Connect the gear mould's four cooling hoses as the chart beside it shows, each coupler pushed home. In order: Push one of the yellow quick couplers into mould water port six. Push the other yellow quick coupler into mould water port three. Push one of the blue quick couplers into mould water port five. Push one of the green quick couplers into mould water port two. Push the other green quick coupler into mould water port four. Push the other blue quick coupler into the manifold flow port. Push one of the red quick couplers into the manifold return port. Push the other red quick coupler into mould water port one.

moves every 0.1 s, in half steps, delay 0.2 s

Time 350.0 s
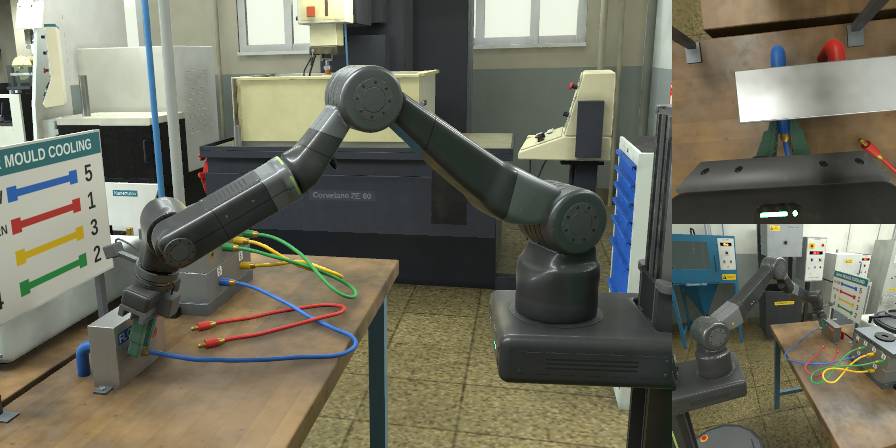C513 R411618527469595508525500597017e508515530

R487500506
R491500505
R495500505
R501500504
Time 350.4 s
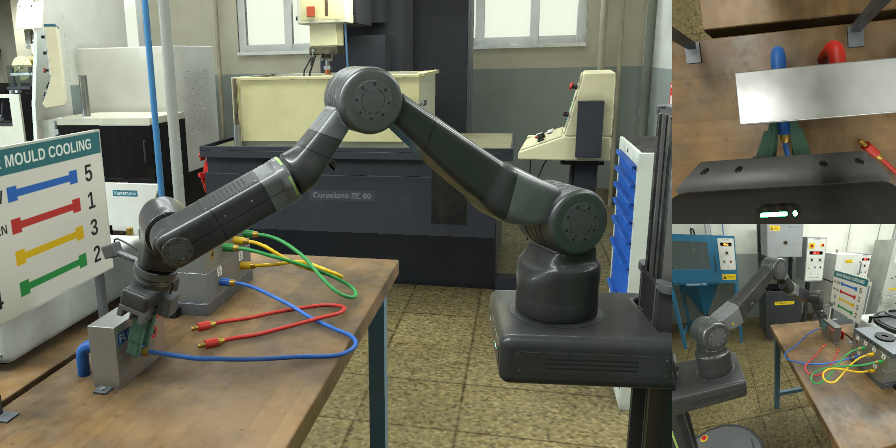C513 R411618527469595508525500597017e507516531

R505500503
R507500503
hold
hold
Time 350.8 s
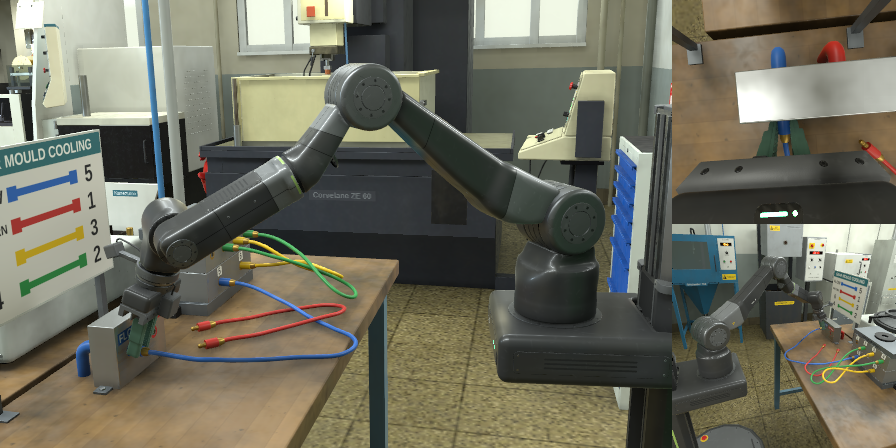C513 R411618527467594508525500597017e508515531

R502496502500500500500
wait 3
R504496501500500500514
hold
hold
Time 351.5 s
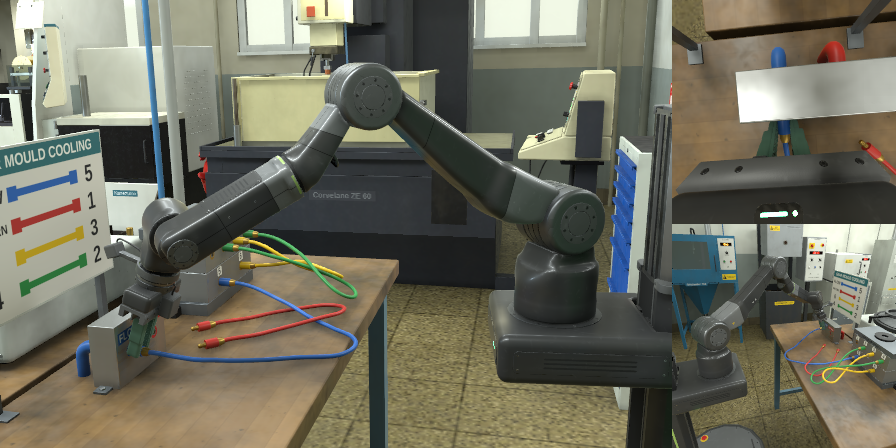C513 R411618527467594508525500597017e508514531

hold
R506494501
R514482500500500502500
R528464498500496502500
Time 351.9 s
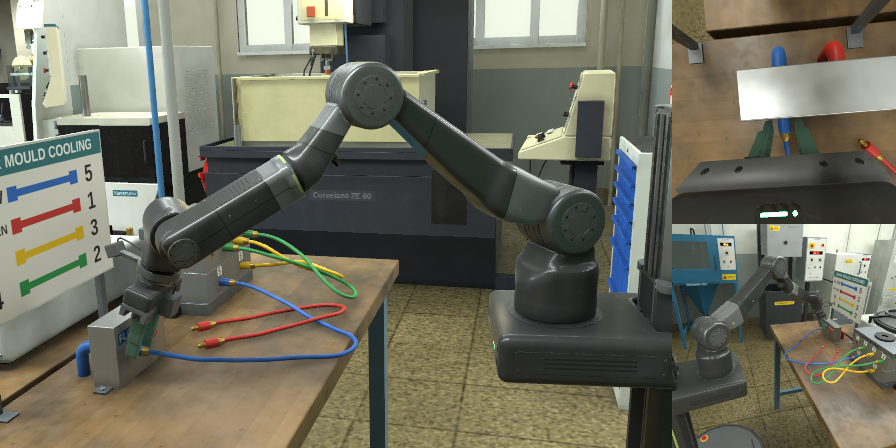C513 R411618526467594508525500597031e509514530

R544446499500486502500
R557436505500478502500
R569436516501474504500
R572446532501472504500
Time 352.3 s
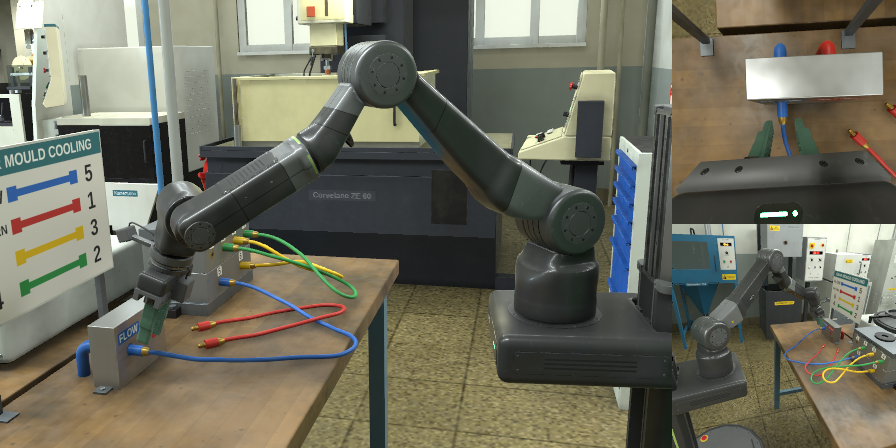C513 R418610526465594506518500598031e514506531

R567458557501470504500
R556470576500470502500
R546480588498470502500
R536490592499468504503
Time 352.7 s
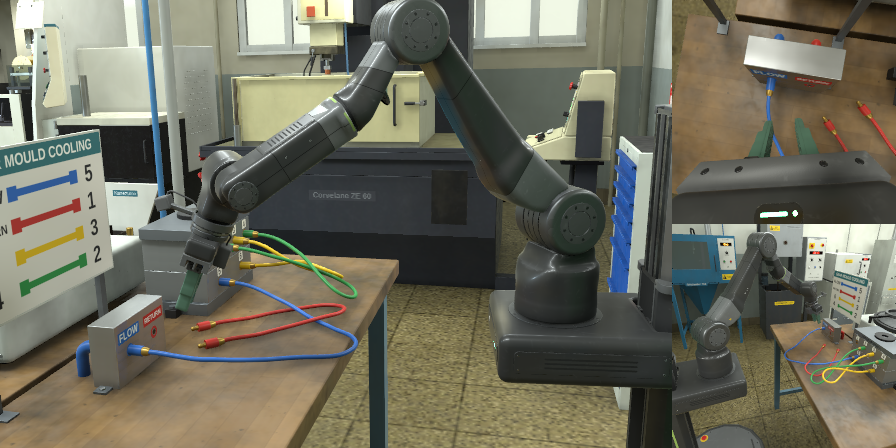C513 R432599535462592499497500600031e527491538

R530504595501468504500
R521522586500470502500
R509550559498472502500
R499570533498476502500
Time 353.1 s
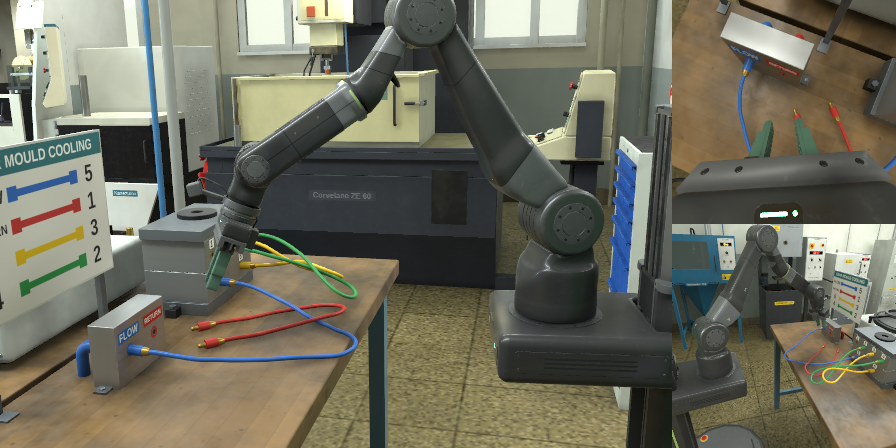C513 R439599554461591489474500597031e532484550

R496572513500480502500
R497560505500484502500
R498546500500492502500
R498534498500496502500
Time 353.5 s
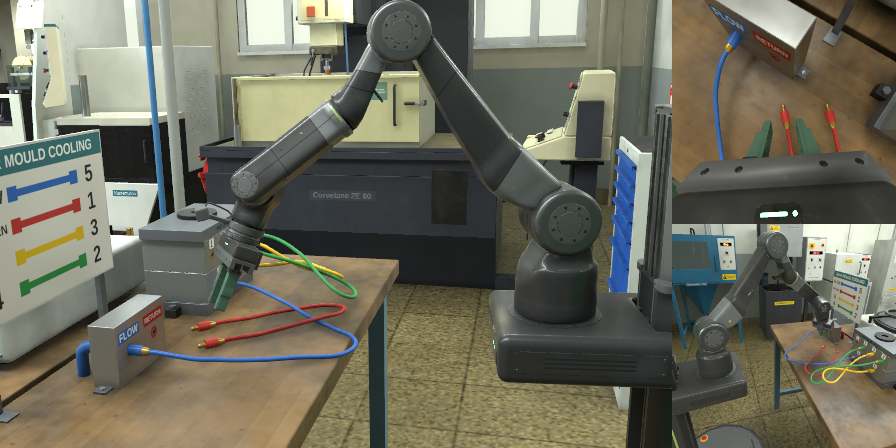C513 R439613560462591482458501591034e525490557

R500522498
R502512500
R502504500
R502500500
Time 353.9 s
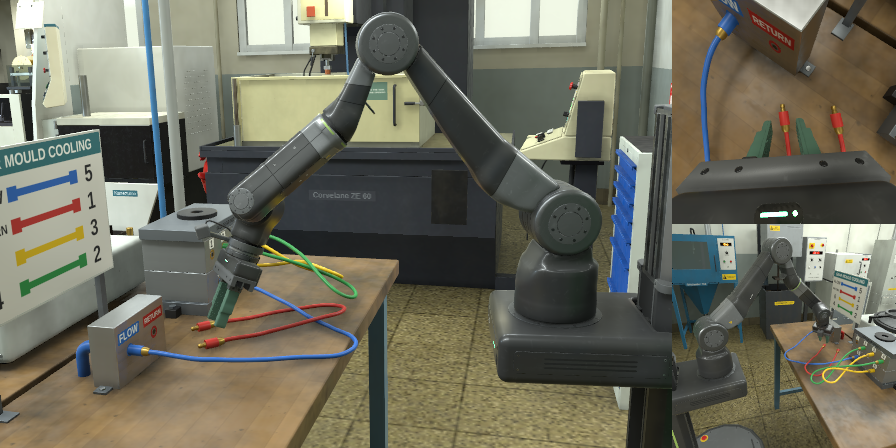C513 R438620560462590481455500590034e520495558

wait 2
R500512500499494504500
R498526498497490507500
R493536497497492507500
R493536497497494505500
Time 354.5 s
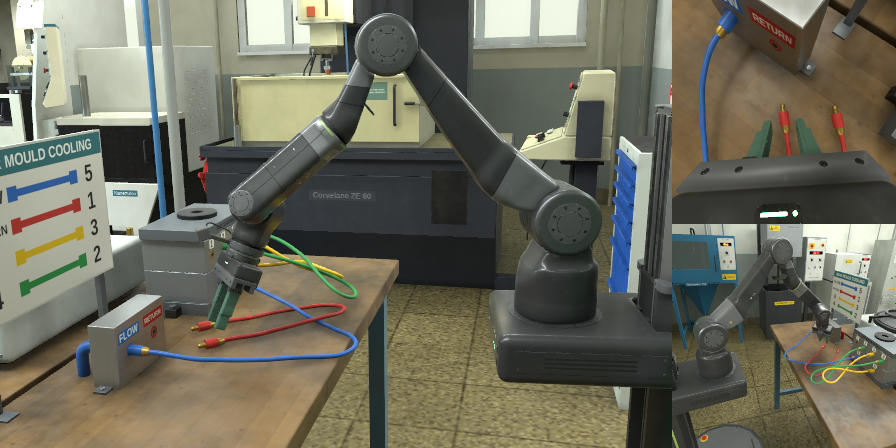C513 R438621560461590480454500589034e519496558

R495528497
R498518498
R500508498
hold
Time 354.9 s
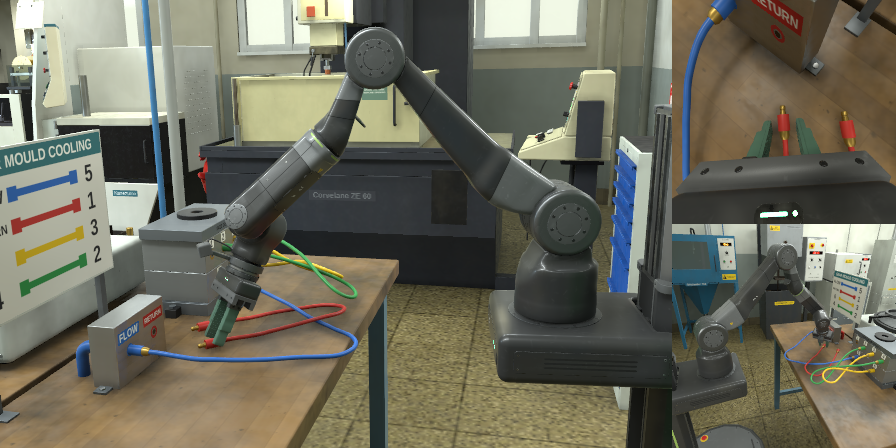C513 R437629560459588476450500587034e514501559

hold
R502498500500500500467
hold
hold
hold
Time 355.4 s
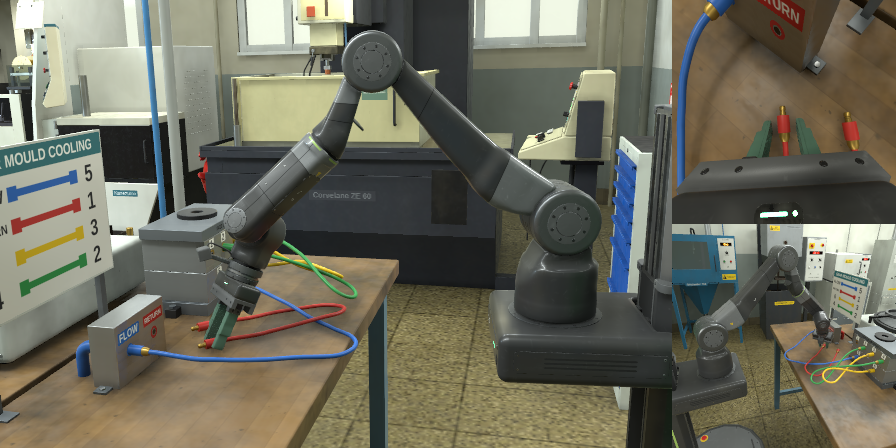C513 R436630559459588476450500587034e513502559

hold
hold
R502496500
R502480502500502500500
R504460501500506500500
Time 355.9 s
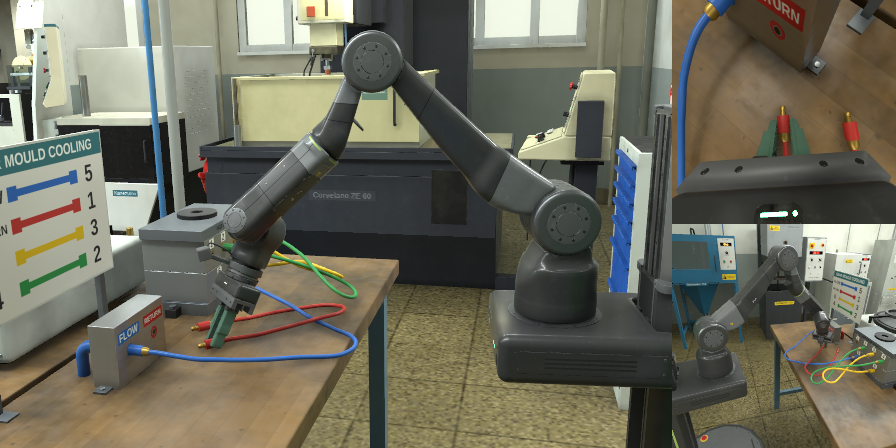C513 R436630559459588476450500587017e513502559

R506440499500516500500
R506430497500528500500
R505424491500534500500
R501426482502536500500
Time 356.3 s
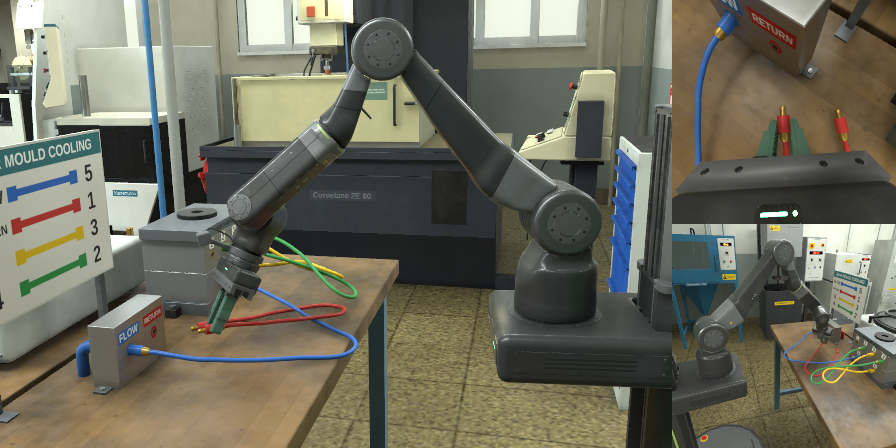C513 R437619559457588481460500592017e520494557

R497436468502538500500
R493452455500538500500
R492480445500538500500
R487506443500538498500
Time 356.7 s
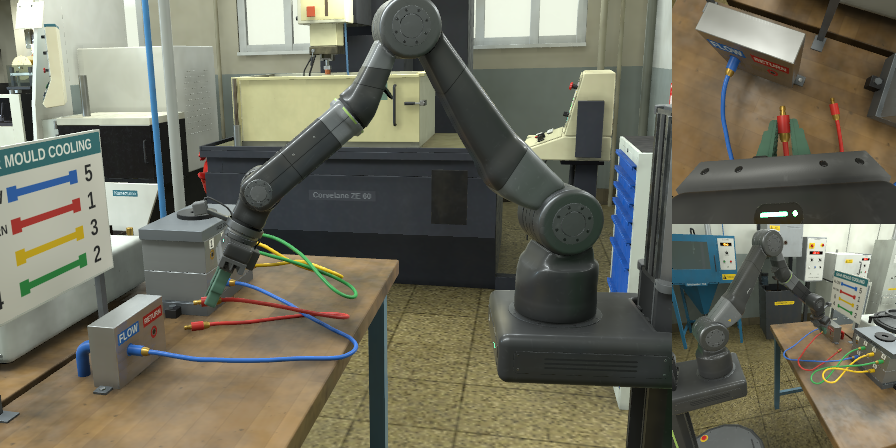C513 R437607554454589492483500599017e527488552

R479530455500536498500
R472540474498532500500
R469540493498528500500
R468534501500522500500
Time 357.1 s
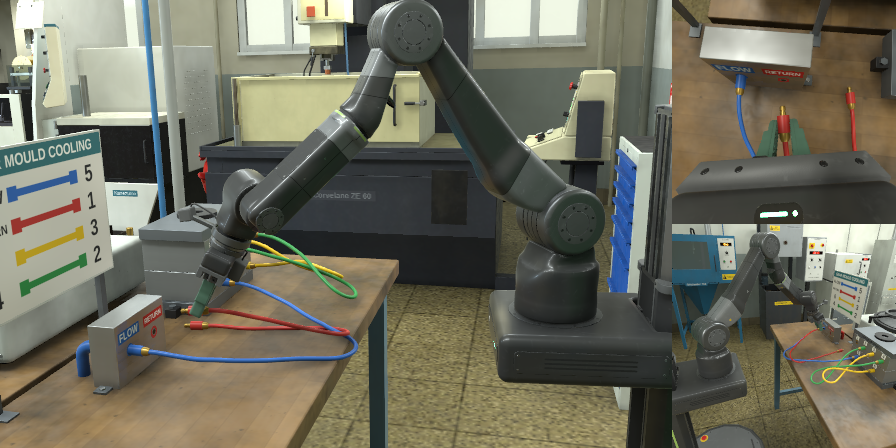C513 R433609544455589505509499600017e525491542

R470528504500516500500
R475522506500510502500
R483514507
R491506505
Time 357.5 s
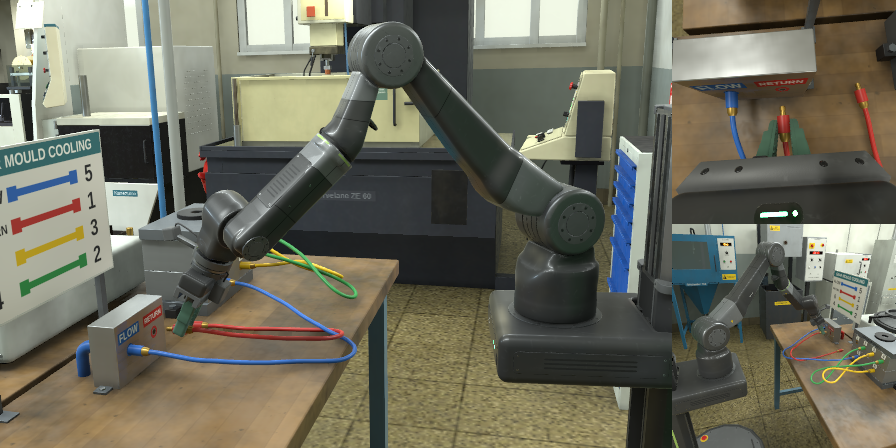C513 R426617543456589511524500597017e518499539

hold
R500500502
hold
hold
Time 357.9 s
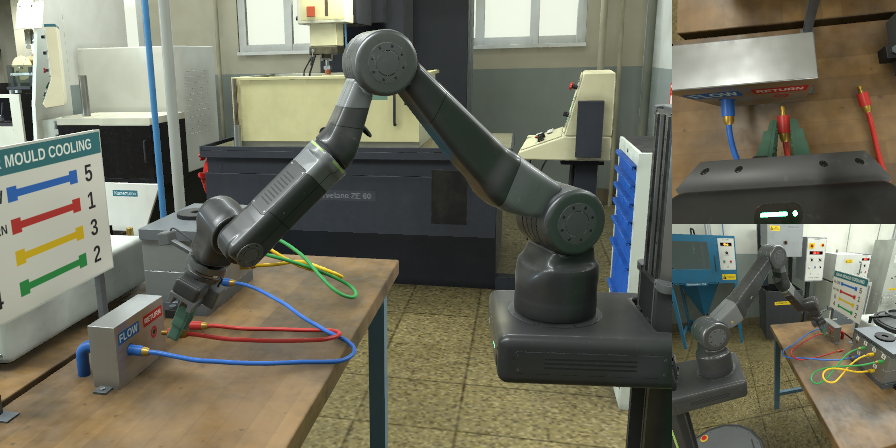C513 R423618544456589512525500597017e515502539

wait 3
R500496500498502500500
R496496501498502502500
R492498503
R492498503501500504500
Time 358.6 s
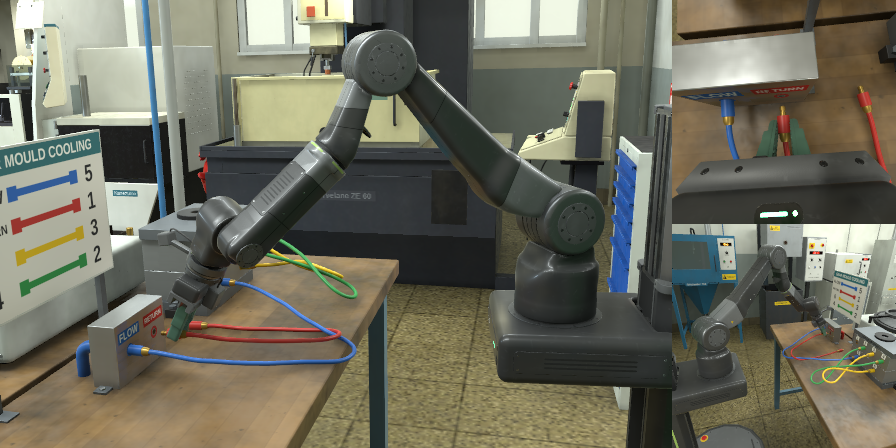C513 R423618544456589511525500597017e515502539

R492498503
R492498503
R490498503
R492498503
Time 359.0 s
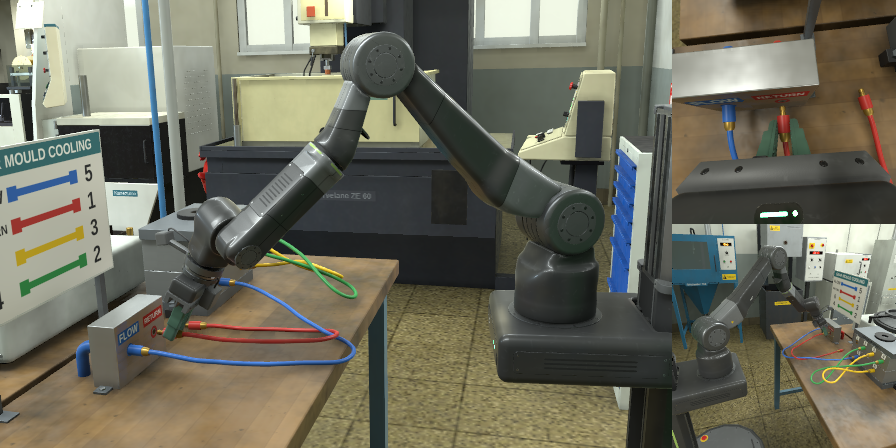C513 R421618545454588512525500597017e514503539

R492496503
R491498505
R491498505
R488498504
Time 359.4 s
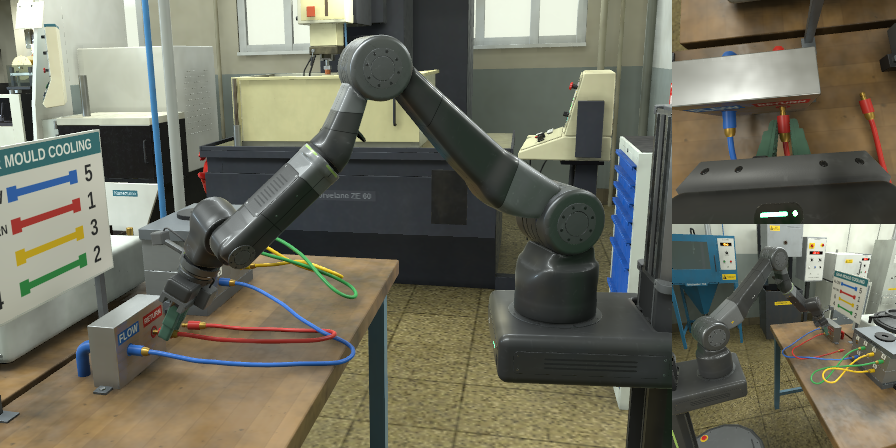C513 R419618545454588512525500597017e513504539

R486498504
R486498504
R484498504
R481498505
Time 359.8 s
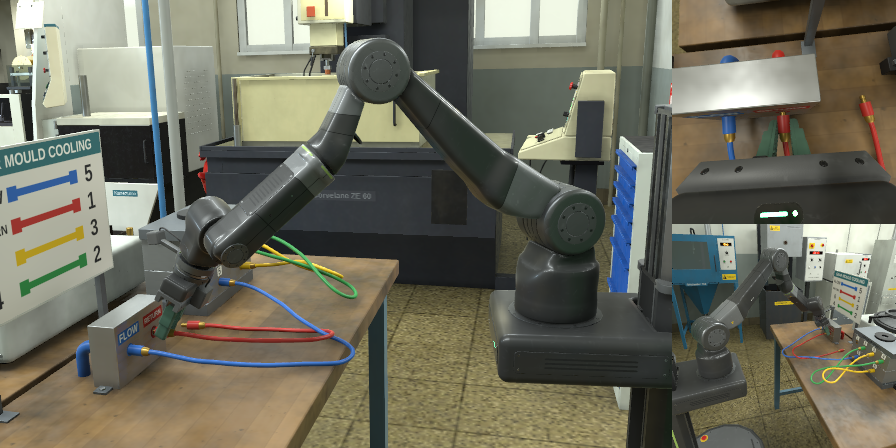C513 R417618546455588512525500597017e512505540

R479498507
R481498505
R483498505
R486498504
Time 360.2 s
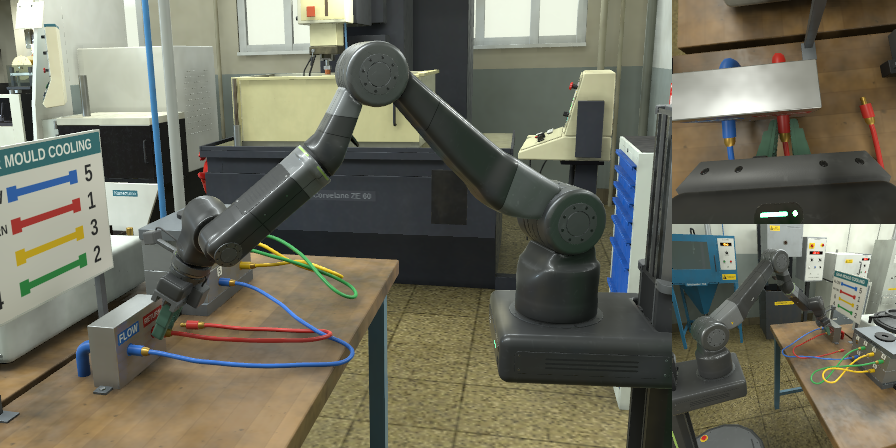C513 R416618546455589512525500597017e512506540

R492498503
R496498501
R500498500
R504498499
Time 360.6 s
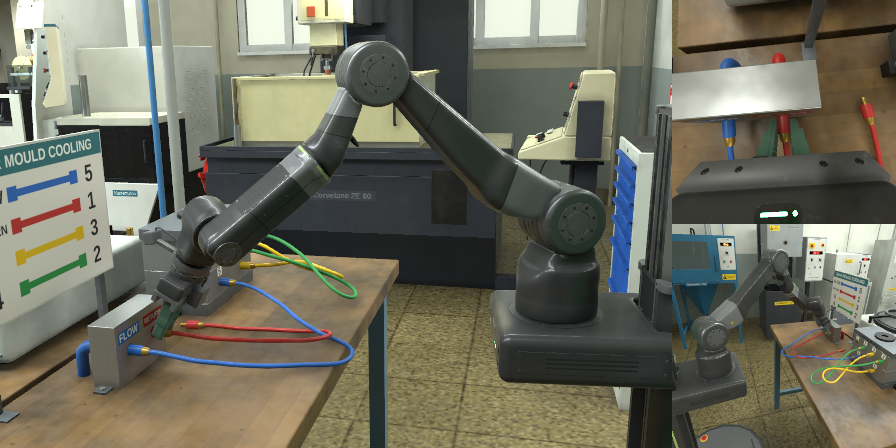C513 R416618546455589512525500597017e512506540

R506498501
hold
hold
hold
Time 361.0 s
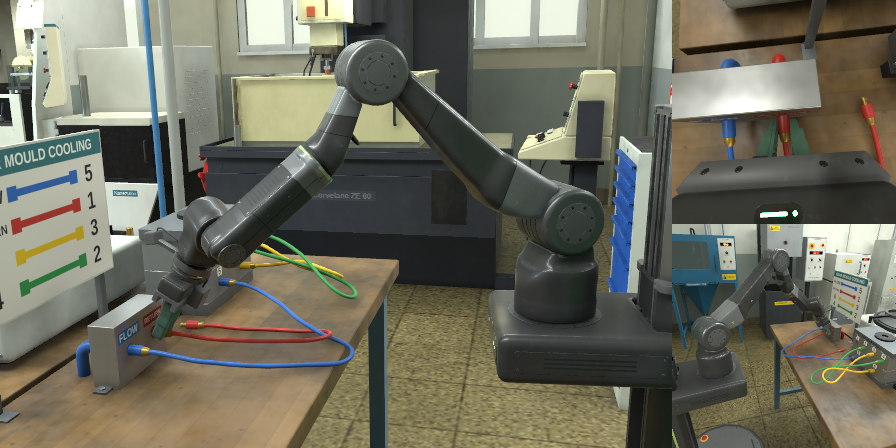C513 R416618546454588512525500597017e512506540

R502498502
hold
hold
hold
hold
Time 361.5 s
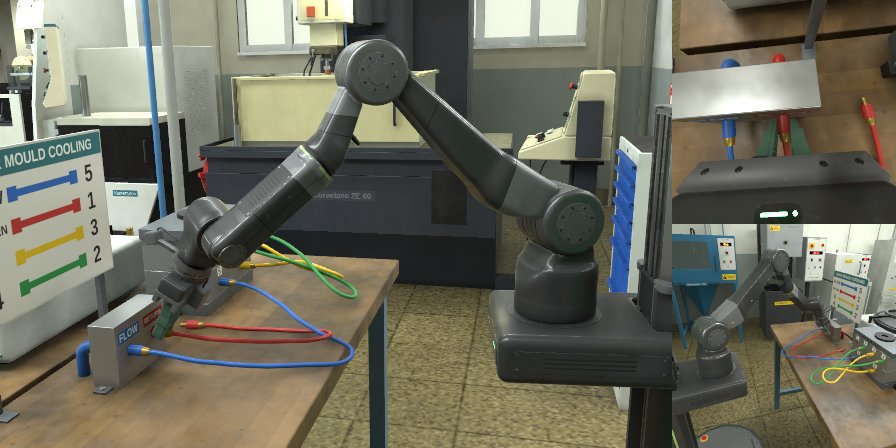C513 R416618546454588512525500597017e512506540

hold
hold
hold
R502498502500500500513
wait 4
R512484498
R524466496
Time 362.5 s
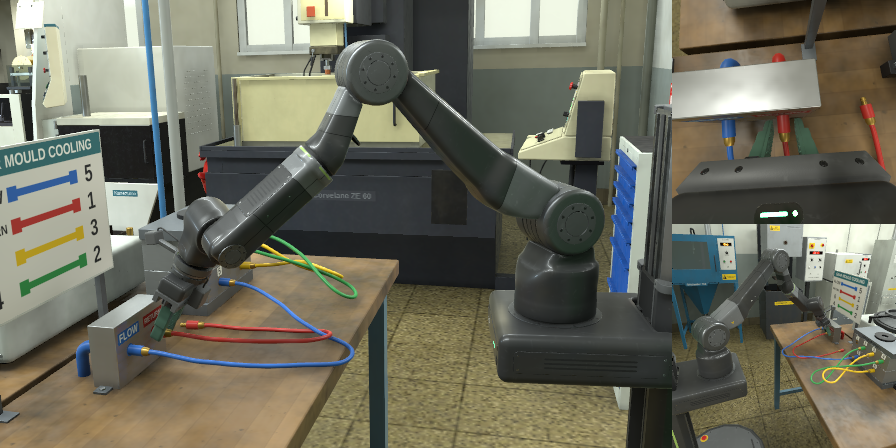C513 R416618546454588512525500597030e512506540

R538444496500498500500
R551430500500496500500
R555422516500492500500
R550424539500492500503
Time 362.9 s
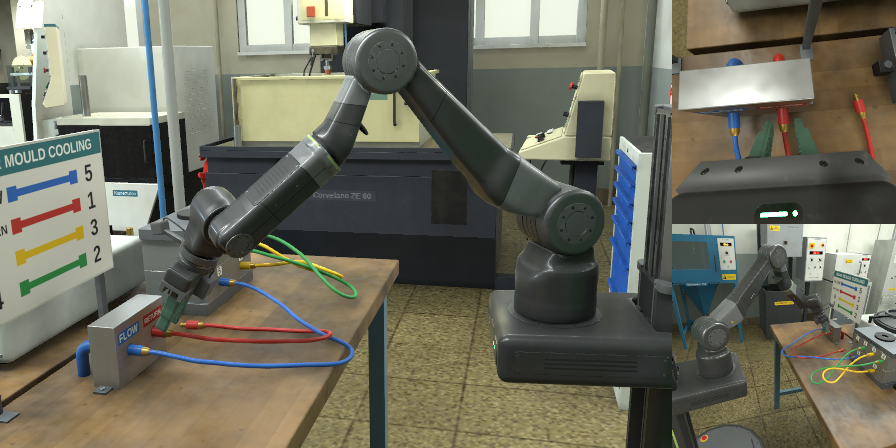C513 R420612545454588511525500597030e517500540

R529444569500492500500
R502466591500490498500
R483494602500490498500
R477516601500492500500
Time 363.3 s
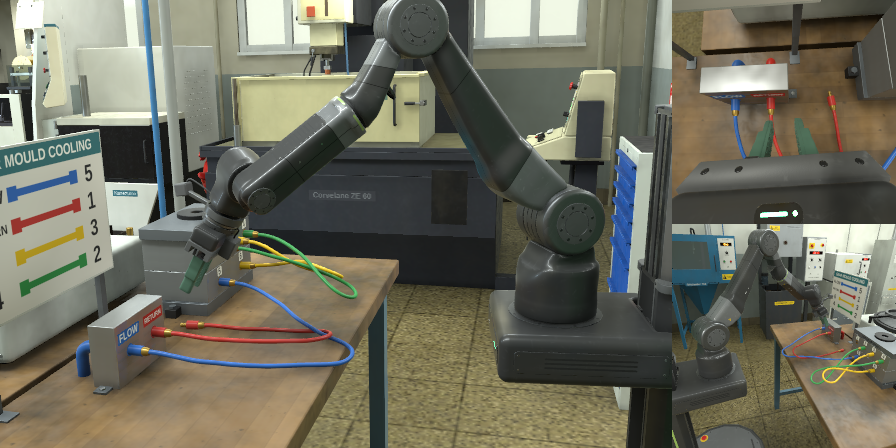C513 R430597553453588509519500598030e529488546

R481546578502492500500
R488572552502492500500
R493580535500494502500
R501572530500494502500
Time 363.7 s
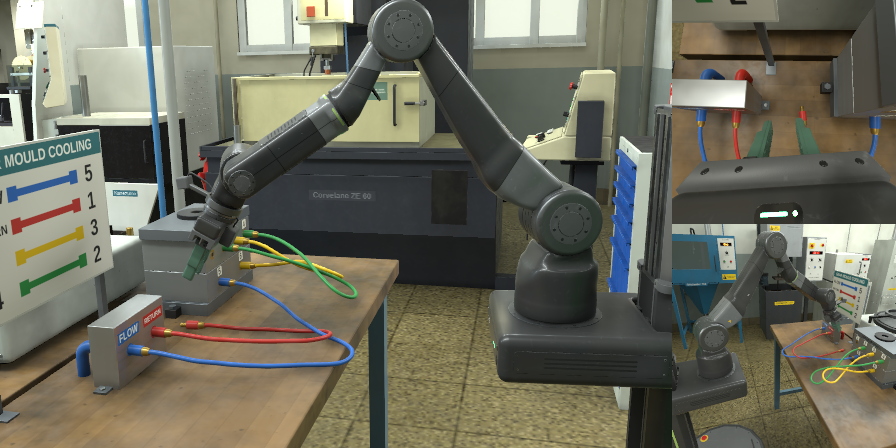C513 R425601573453588505512500599033e524491556

R506554527
R506540525500498500500
R505524519
R504514516
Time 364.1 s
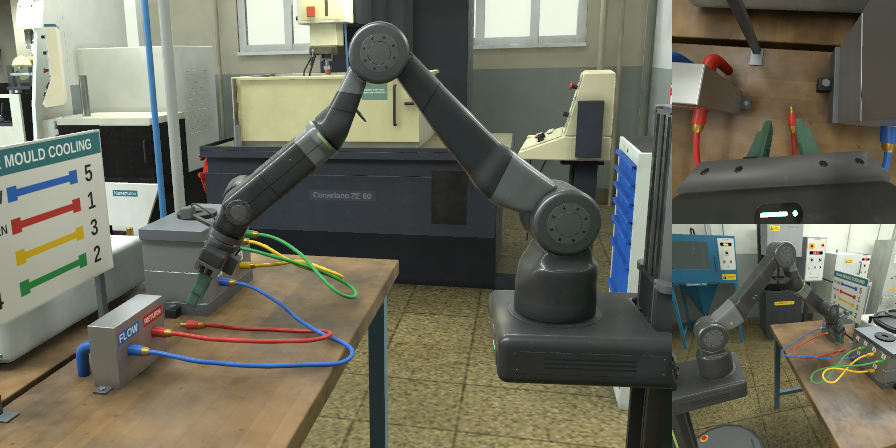C513 R425616580453588504508500600033e516499560

R505504509
hold
hold
hold
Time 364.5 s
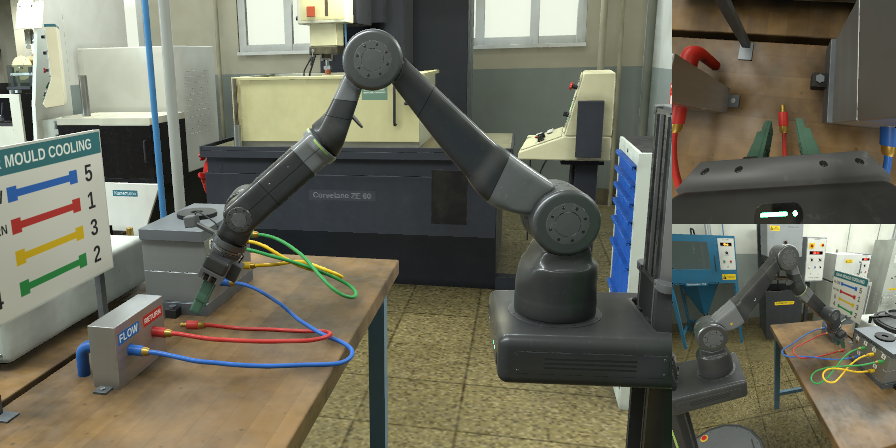C513 R425620583453588503507500600033e514501562

hold
hold
R502500498
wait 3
R498514498500502500500
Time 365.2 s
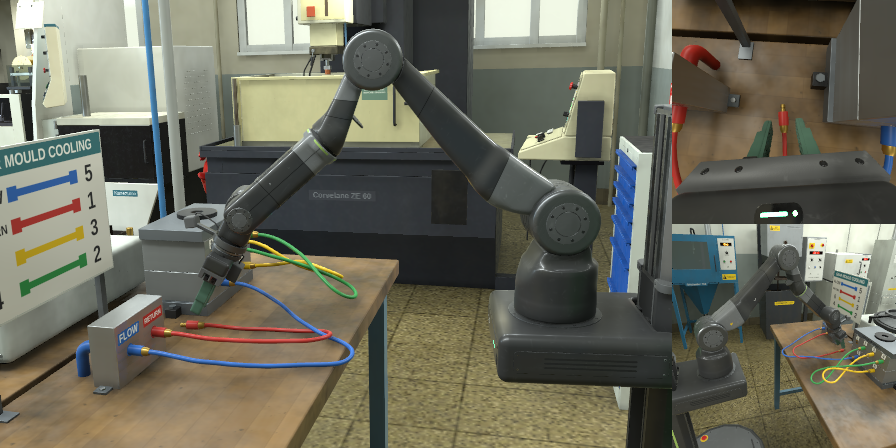C513 R425620583453588503507500600033e514501562

R493530497500506498500
R491538497
R492534499
R494526501500502500500
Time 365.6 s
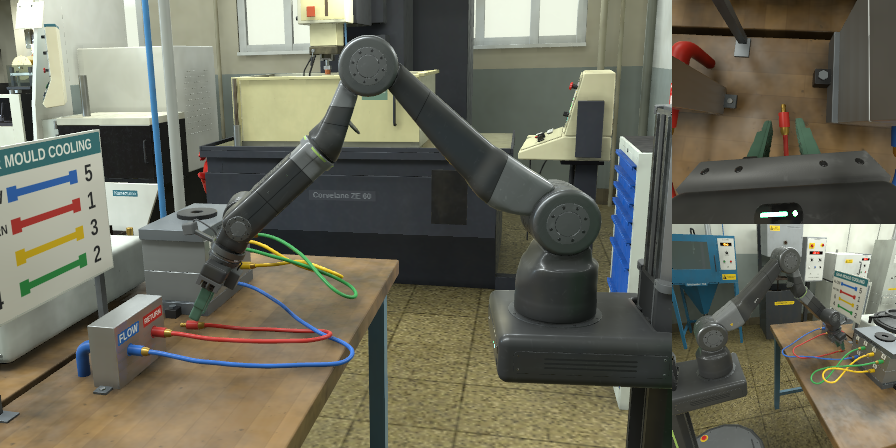C513 R424625582454589504510500599033e512504562

R496516501
R500508500
hold
R502498500500500500467
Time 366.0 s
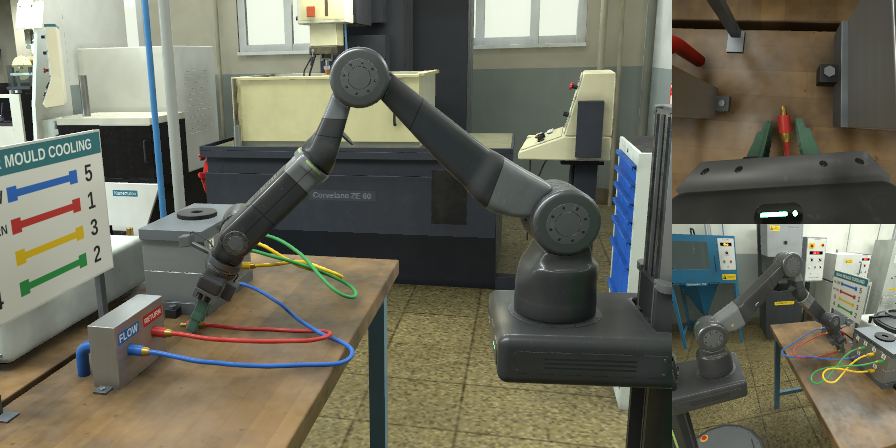C513 R423630582454589505511500599033e508508562

hold
hold
hold
hold
hold
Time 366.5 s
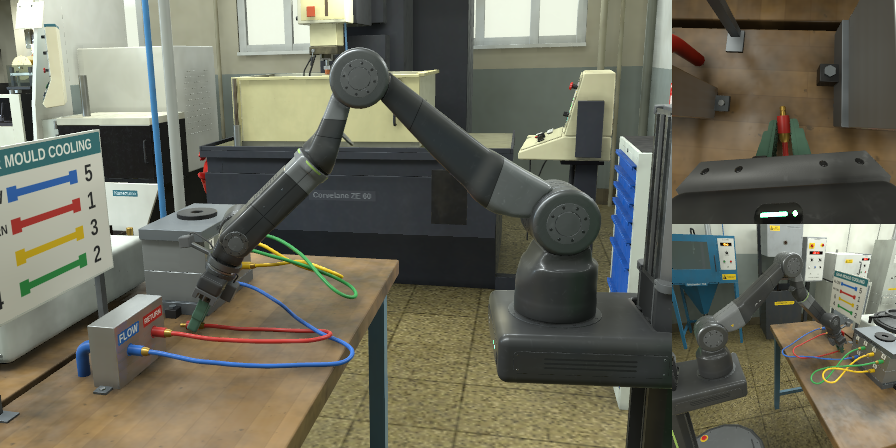C513 R423630582454589505511500599017e508508562

R502496500
R504480499
R506458501
R510434502500502500500
R517418506500504500500
R528408508500506498500
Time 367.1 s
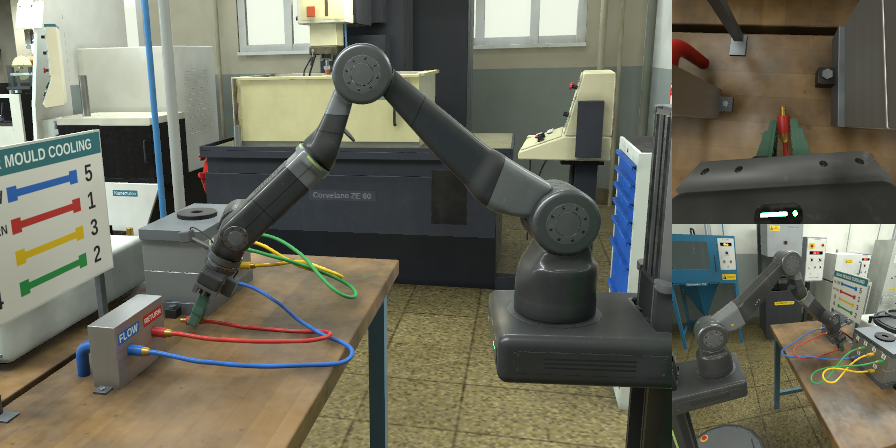C513 R423626582454589505511500599017e510506561

R537406515500508498500
R552418524500508498500
R568432534500508498500
R576448545500508498500
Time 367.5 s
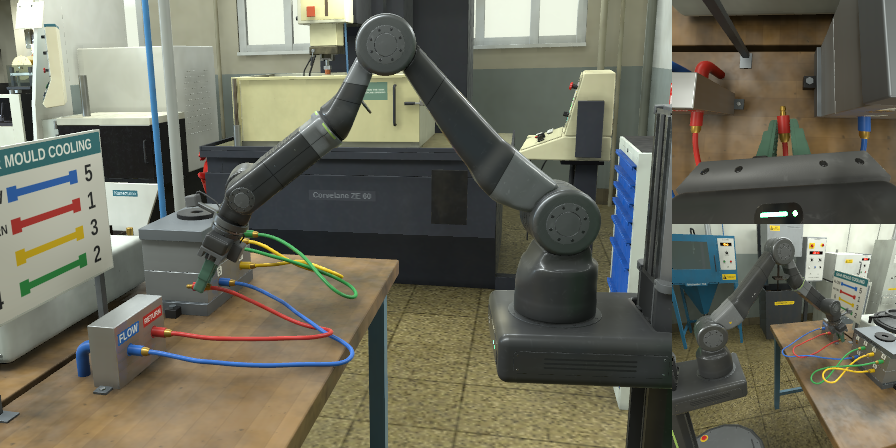C513 R428608584454589507515500599017e521493562

R575462553500508498500
R558480562500506498500
R536496565500506498500
R502514554500506498500
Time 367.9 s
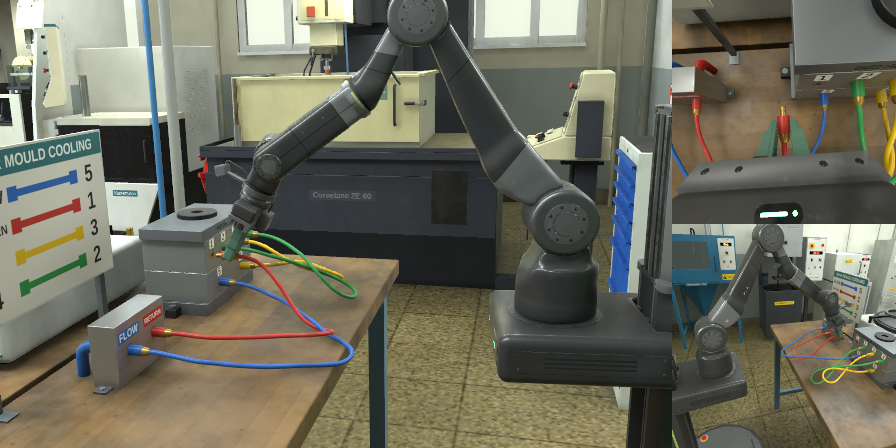C513 R443596594455589509521500598017e535483565

R477522538
R467522521502502498500
R472516512
R483508507
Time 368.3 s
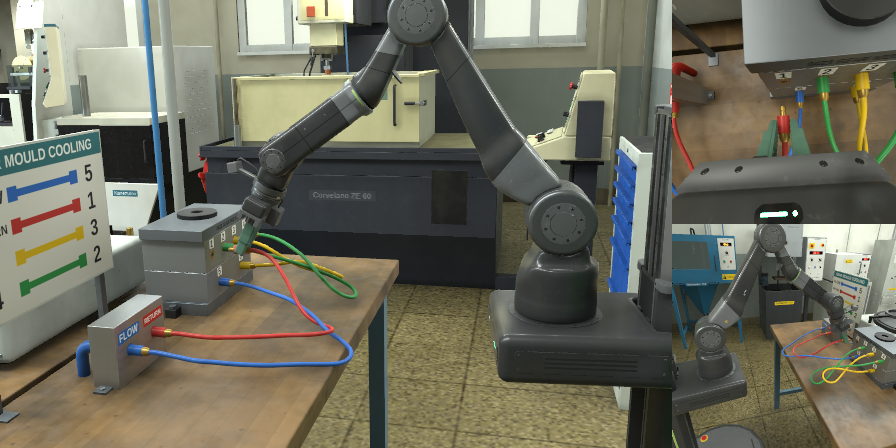C513 R444598605457590510524501597017e533484571

R490504503
hold
R498500500
hold
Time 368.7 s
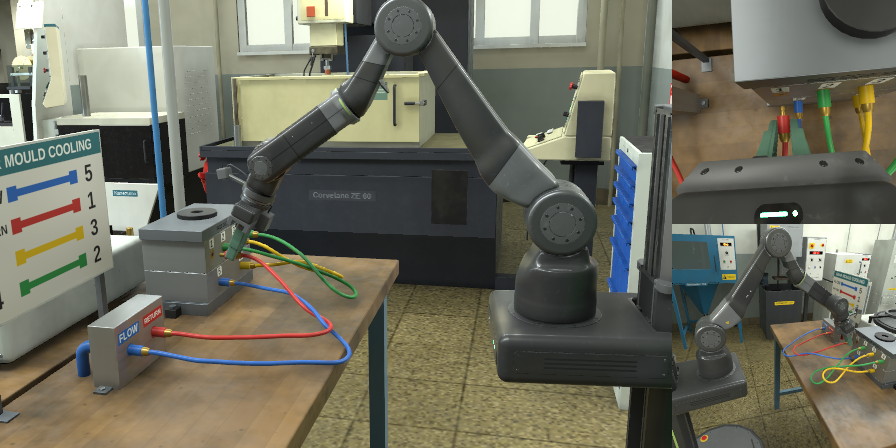C513 R440601607457590511525500597017e529488572

R502498500
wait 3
R500498500
R496496503
R494496503
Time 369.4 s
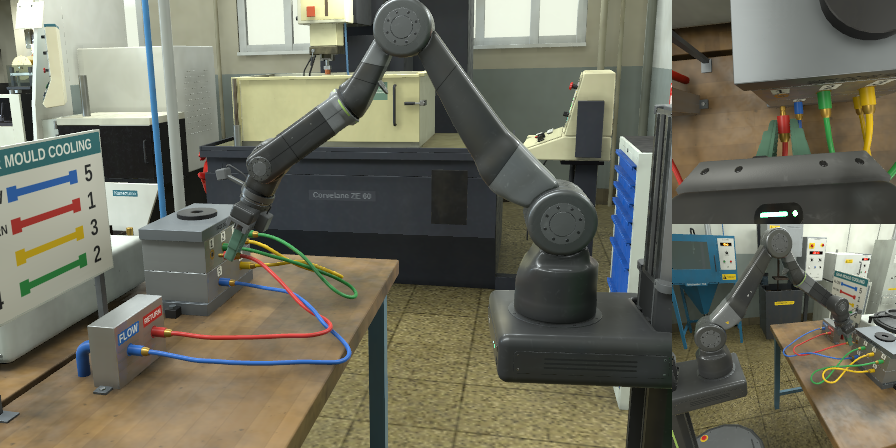C513 R439601607457590511525500597017e528488572

R494498501500498502500
R492498501
R492496503
R492496503
